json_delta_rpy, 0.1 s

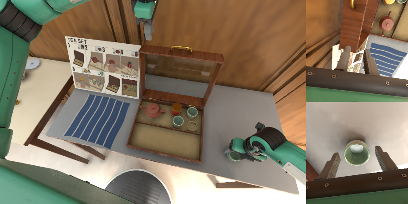R 428 -400 843, 0 1 -100, -6 -100 -1, 76. L 637 62 1208, 14 2 -99, -98 -11 -14, 28. Base. Camera 193 -109 1507, 49 19 -85, 32 -95 -2

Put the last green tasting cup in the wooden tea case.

{}
